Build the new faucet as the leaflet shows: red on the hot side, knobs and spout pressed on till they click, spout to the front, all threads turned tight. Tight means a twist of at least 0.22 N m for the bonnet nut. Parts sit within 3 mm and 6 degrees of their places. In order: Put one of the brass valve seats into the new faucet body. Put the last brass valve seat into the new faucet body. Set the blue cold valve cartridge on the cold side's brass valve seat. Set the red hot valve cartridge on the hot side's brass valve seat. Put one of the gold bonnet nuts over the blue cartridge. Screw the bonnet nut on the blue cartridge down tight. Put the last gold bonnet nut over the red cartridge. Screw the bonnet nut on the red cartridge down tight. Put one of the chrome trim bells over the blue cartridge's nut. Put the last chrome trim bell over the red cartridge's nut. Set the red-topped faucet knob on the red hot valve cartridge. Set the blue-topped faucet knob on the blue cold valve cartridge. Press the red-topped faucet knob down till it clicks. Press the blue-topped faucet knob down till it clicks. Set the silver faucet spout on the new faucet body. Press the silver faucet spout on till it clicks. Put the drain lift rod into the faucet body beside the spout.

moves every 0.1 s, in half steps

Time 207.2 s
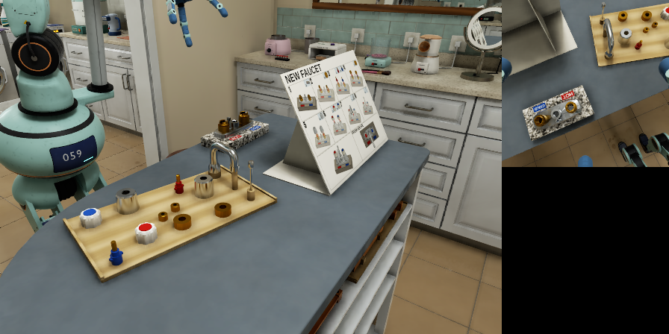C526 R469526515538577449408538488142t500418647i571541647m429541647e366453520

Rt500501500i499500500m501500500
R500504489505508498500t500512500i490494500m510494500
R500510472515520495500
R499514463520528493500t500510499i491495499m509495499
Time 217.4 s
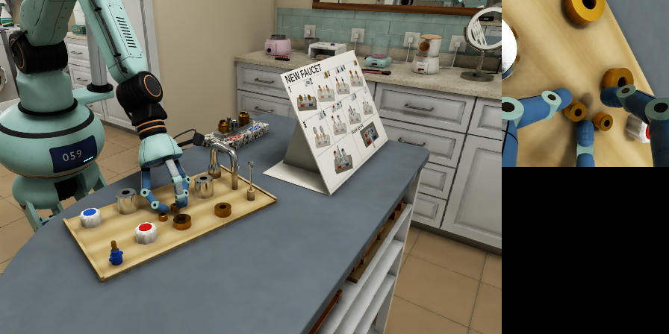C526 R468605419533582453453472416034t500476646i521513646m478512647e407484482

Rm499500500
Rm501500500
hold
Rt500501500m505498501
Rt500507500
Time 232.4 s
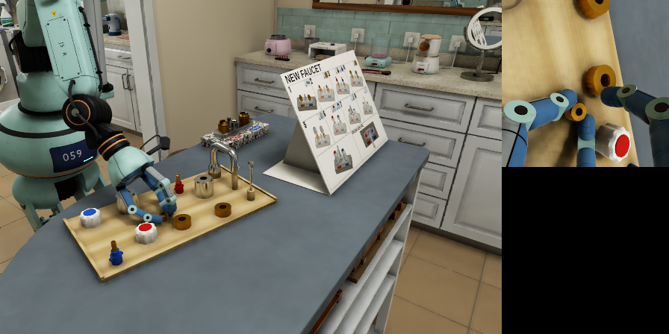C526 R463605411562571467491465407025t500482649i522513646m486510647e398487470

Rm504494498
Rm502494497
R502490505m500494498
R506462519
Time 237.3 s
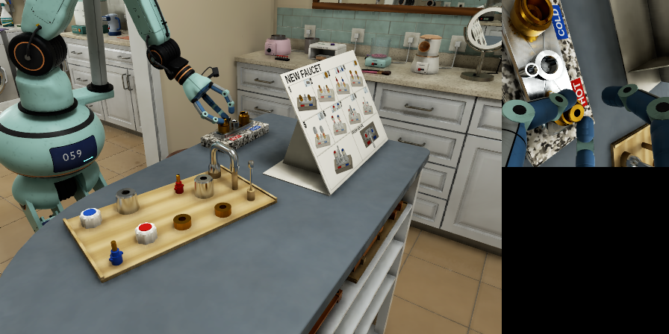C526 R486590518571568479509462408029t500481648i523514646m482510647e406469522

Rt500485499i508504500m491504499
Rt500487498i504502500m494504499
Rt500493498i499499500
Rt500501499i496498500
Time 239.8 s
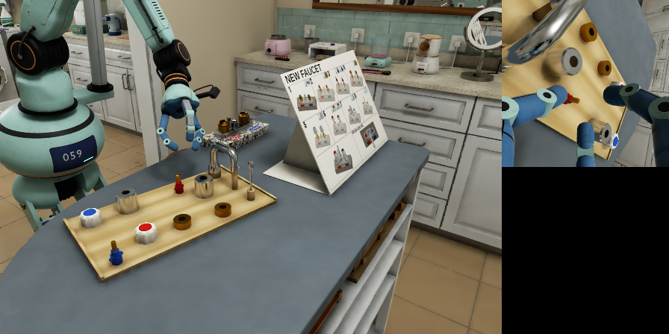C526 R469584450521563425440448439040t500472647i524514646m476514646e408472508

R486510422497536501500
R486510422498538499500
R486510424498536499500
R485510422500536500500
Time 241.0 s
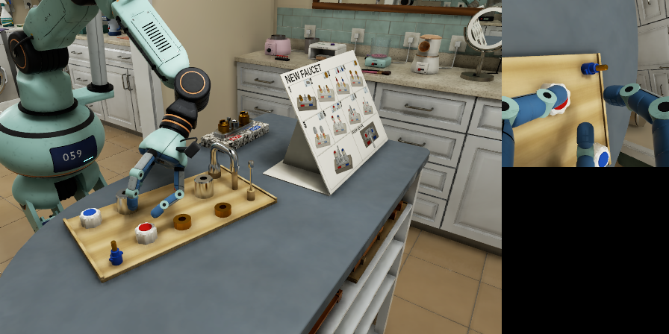C526 R457593394468568434409459501040t500472647i524514646m476514646e419500480

R483524421500522489500
R488528442499514491500
R492518469
R499506491499502497500
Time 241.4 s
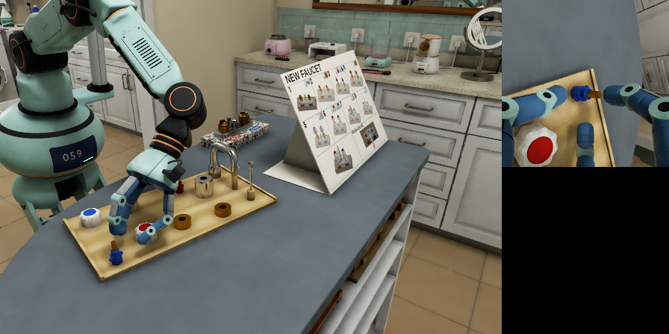C526 R455597384466570438407463510040t500472647i524514646m476514646e419510472

hold
hold
R487512482500502500500
R477522466500506500500
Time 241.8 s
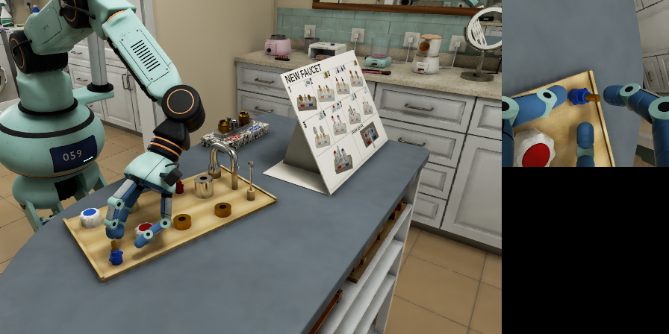C526 R453599382465570438408464512040t500472647i524514646m476514646e419511471

R478526468
R487524482
R495516492
R498512495
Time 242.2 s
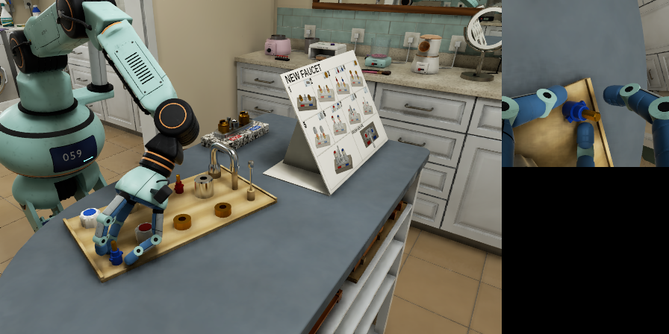C526 R451603378464570439408464513040t500472647i524514646m476514646e418516468

hold
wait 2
R500500500
Rt500506501m504498501
hold
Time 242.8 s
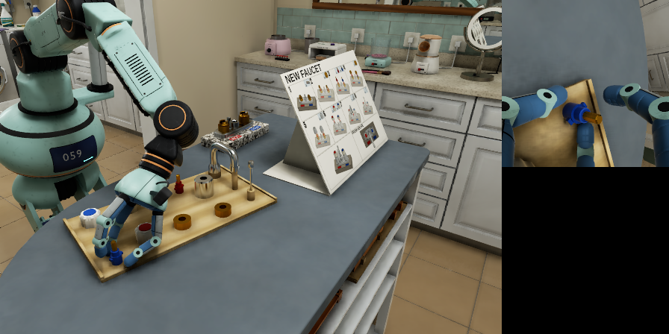C526 R450604378464570439408464513039t500473647i524514646m477514647e418516467

Rt500507500m504497501
Rt500507499m505497499
Rm506497499
hold
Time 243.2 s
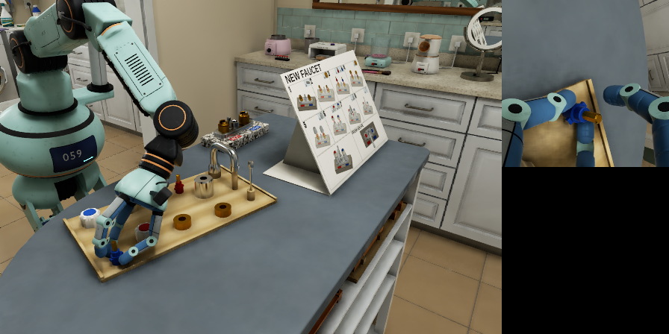C526 R450604378464570439408464513029t500482647i524514646m482510647e418516467

Rm503498500
Rt500502500m504496499
Rm505495498
Rt500504499m506494497
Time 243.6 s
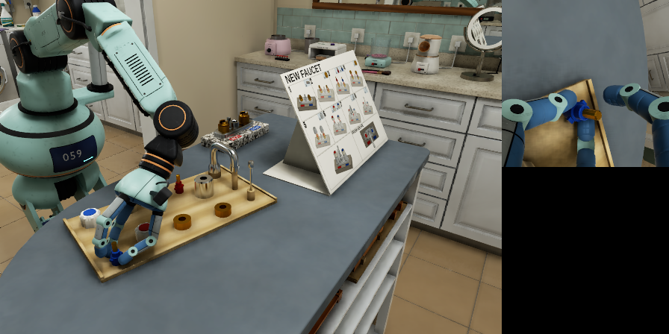C526 R450604378464570439408464513027t500482647i524514646m485510647e418516467

Rt500505498m506493497
Rt500506497
Rt500507497m505492496
R501496503499500502500
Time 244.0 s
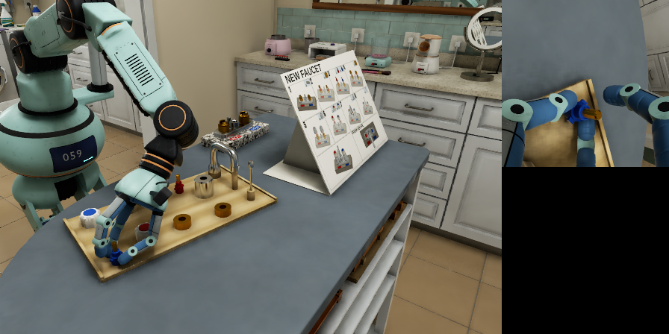C526 R450604378464570439408464513026t500482647i524514646m485509647e418516467

R505472515499496504500
R510452531495490507500
R515454552493482512500
R520470567491474518500
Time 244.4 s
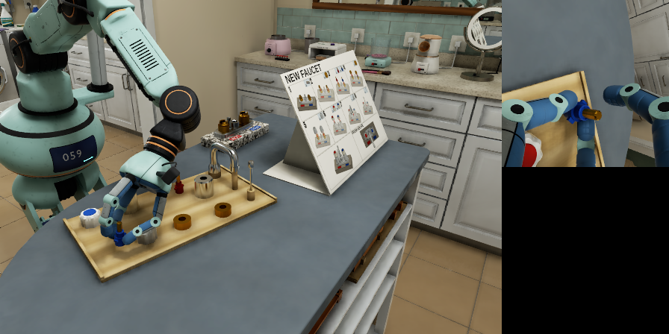C526 R452596384465566434409459507026t500482647i524514646m485509647e418508473

R521480570489472519500
R520484567489470517500
R517488562490470515500
R516490559491468514500
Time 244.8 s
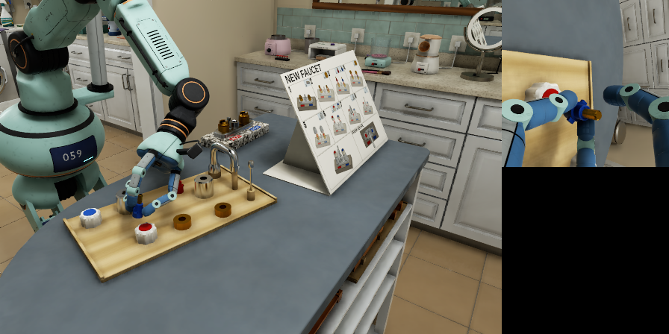C526 R457592399474556421416447490026t500482647i524514646m485509647e420498483

R517490558491468512500
R516490559490468509500
R515492557491466507500
R514492554493466506500
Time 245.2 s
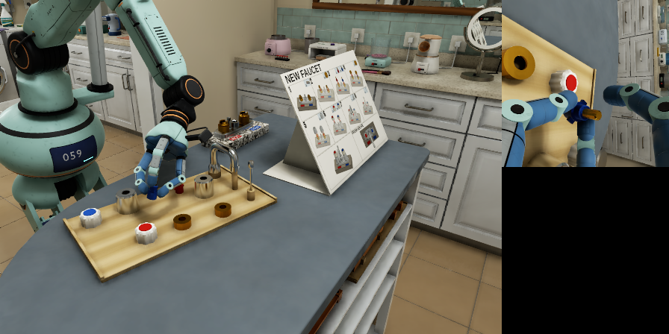C526 R461590411491548413424440474026t500482647i524514646m485509647e419491490

R513492552496466505500
R513492552497464503500
R514494554497464501500
R514494554498464499500
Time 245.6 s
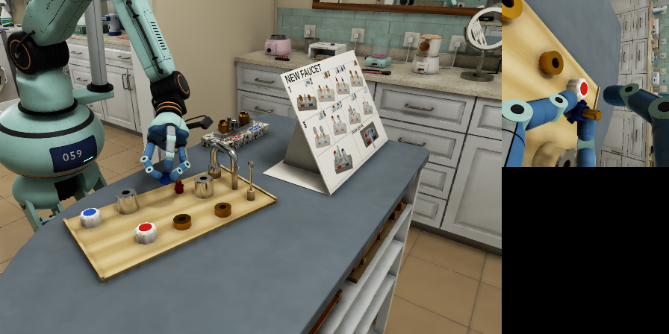C526 R465588423514545412435437457026t500482647i524514646m485509647e416485495

R513492552501464498500
R514494554503464497500
R514494554504464495500
R515494552507464494500
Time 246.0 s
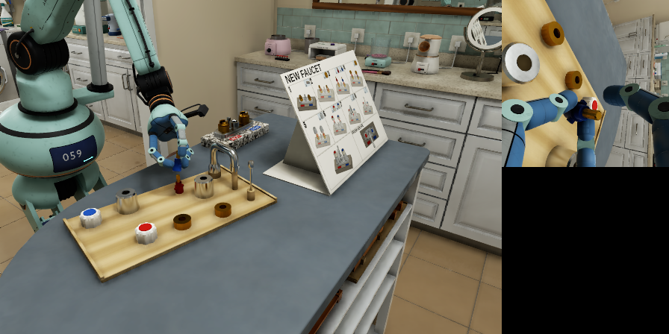C526 R468586435538545419448439441026t500482647i524514646m485509647e411479498

R515494552507464494500
R514494554508466495500
R514494554511466493500
R516494553511466493500
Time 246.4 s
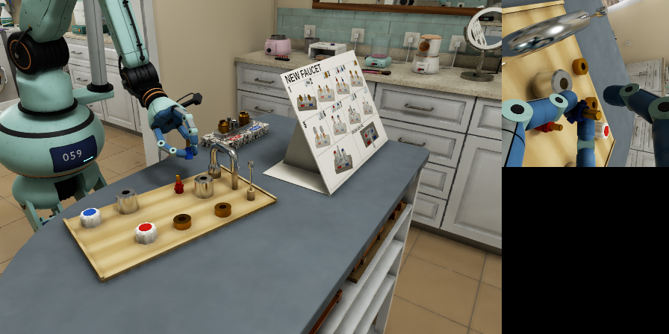C526 R472585448559548435463445425026t500482647i524514646m485509647e406474499

R516494553512466492500
R516494555514464492500
R516494555515464495500
R516494553514466497500
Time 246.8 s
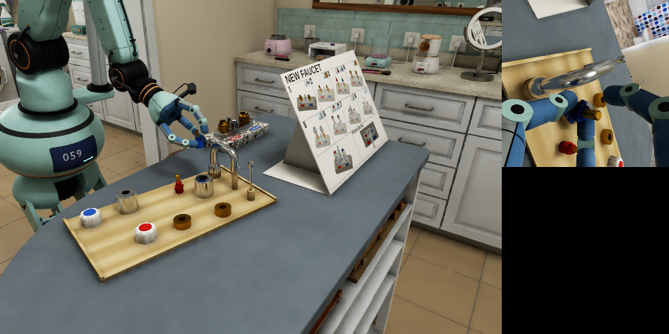C526 R476584461576549457482453413026t500483647i524514646m485509647e402471499

R518494554514466497500
R518496554514466497500
R518496554513464499500
R520494555511464500500
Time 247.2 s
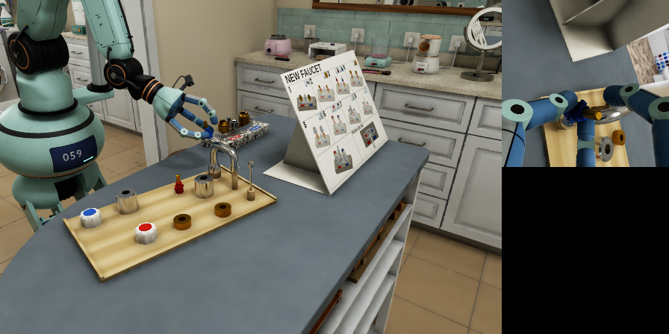C526 R480583474584551483504462408026t500483647i524514646m485509647e400470499

R520494555510464502500
R519496556510464502500
R520496555507464503500
R522496555505462504500
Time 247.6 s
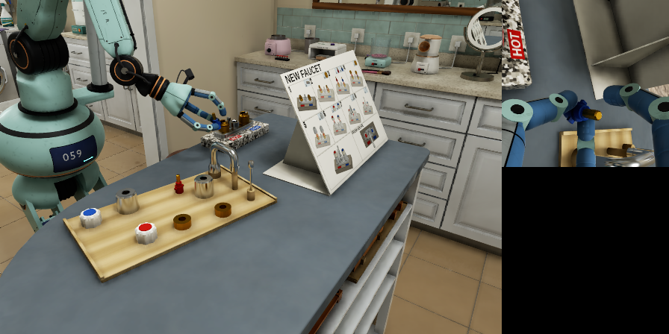C526 R484582488584553509529468410026t500483647i524514646m485509647e400470499

R522496555503464503500
R520496555502464505500
R520498555500464504500
R522498555498462506500
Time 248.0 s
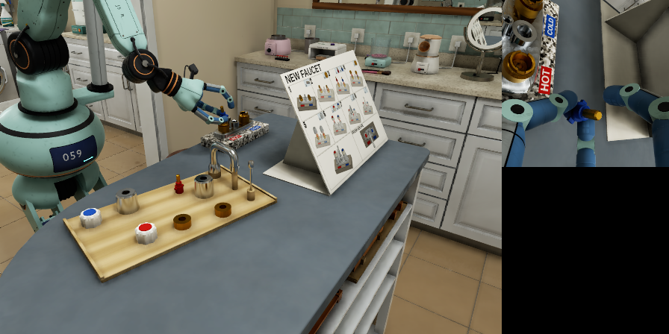C526 R488582501577556531554470421026t500483647i524514646m485509647e402471499

R522498555494464504500
R521498557494464504500
R520500561492464505500
R520500561490464505500
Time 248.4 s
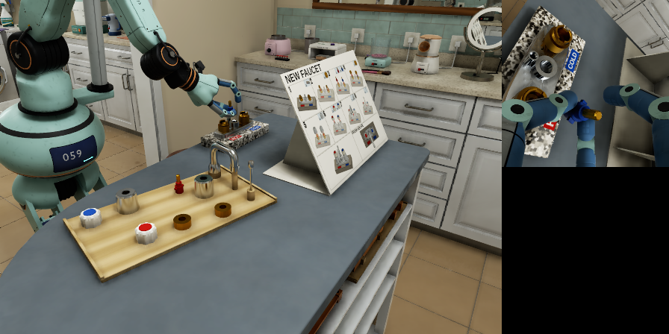C526 R493582514563561547574469440026t500483647i524514646m485509647e406473502

R521500563490466505500
R521500563488468504500
R523502569487466501500
R523506570487466501500
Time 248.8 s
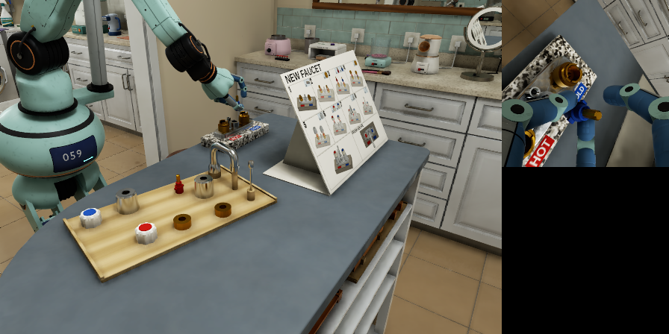C526 R497582529548567556587467464026t500483647i524514646m485509647e411475507

R520518561489472500500
R517524547493480502500
R508516524496490500500
R502506507
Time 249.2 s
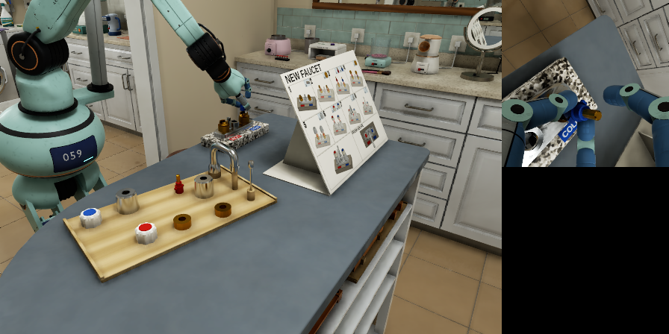C526 R501586539539572558592466481026t500483647i524514646m485509647e416479511

hold
R500500500
R500500500502502501500
R503500499506512502500
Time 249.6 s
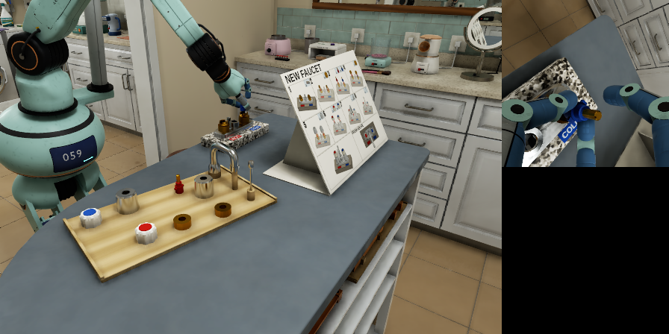C526 R500586540539571558592466480026t500483647i524514646m485509647e416479511

R505502498509520505500
R505504498505514504500
R503506499
hold
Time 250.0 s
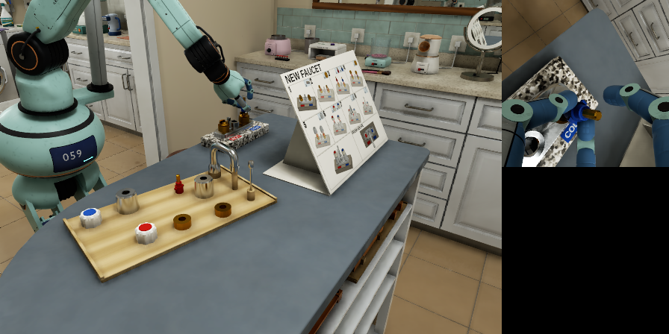C526 R501587539543570557590469470026t500483647i524514646m485509647e416479511

hold
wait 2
R500502500
R500508500
R500514500
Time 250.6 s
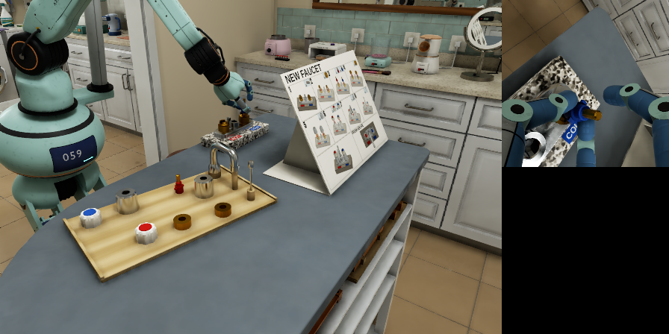C526 R501588539543570557590469470026t500483647i524514646m485509647e417480510

R500510500
R500504500
Rt500501500m499499500
hold
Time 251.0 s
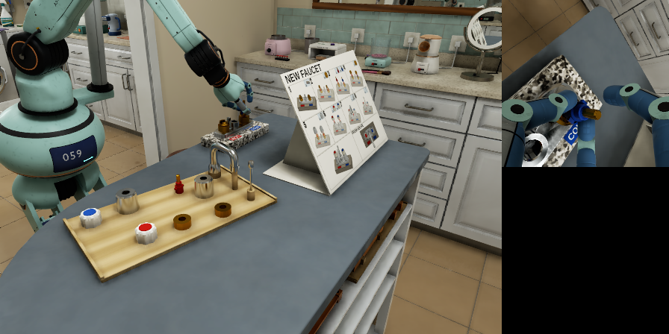C526 R501589539543570557590469470027t500482647i524514646m485510647e417480510

hold
Rt500501499m501499499
Rt500499499i501501500m501500499
Rt500497500i503502500m499501500
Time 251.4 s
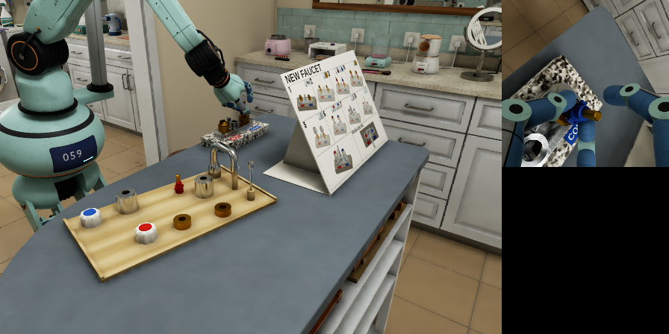C526 R501589539543570557590469470029t500481647i525514646m484510647e417480510

Rt500495500i505503500m496502500
Rt500490500m491504500
Rt500493500i501500500m493503500
Ri496498500
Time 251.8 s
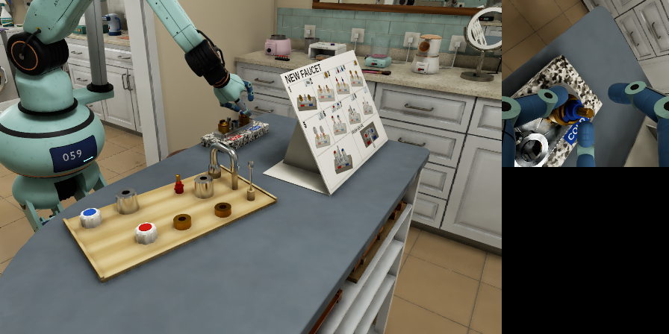C526 R501589539543570557590469470043t500472647i528516646m477514647e417480510

Ri496497500
hold
hold
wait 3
R498462495
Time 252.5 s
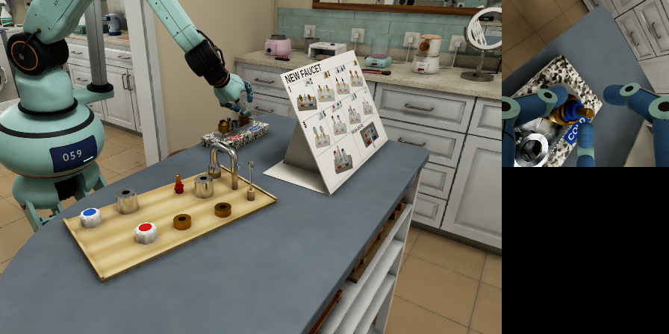C526 R501589539543570557590469470040t500472647i525514646m476514647e417480510

R491428484500502500500
R475438452500506500500
R466466419500512500500
R463486405497512501500
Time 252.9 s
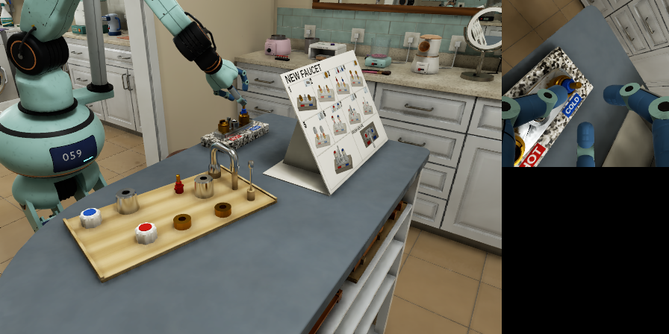C526 R497577529546570555588468466040t500472647i525514646m476514647e408472508

R460494402497512501500
R460498402497512501500
R460500402497510501500
R460502402498510499500
